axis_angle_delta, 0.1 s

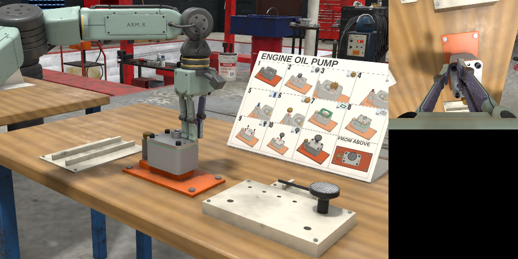R 765 223 117, 0 -1 -100, -95 -32 1, 17. Base. Camera 334 -716 420, 40 87 -28, 91 -41 1

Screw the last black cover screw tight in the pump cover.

position: 0.0 0.0 0.0; rotation: 0.00 0.00 1.00 28.5
